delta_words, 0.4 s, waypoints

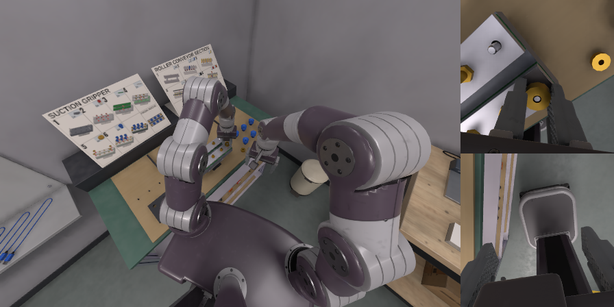R 124 568 318, 0 100 0, 92 0 -38, 94. L -17 669 509, 0 100 -1, 100 0 -6, 25. Base. Camera 1630, 0 83 55, 100 0 0

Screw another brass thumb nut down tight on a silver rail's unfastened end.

R right 0 L right 0 tipaway 0 open 11
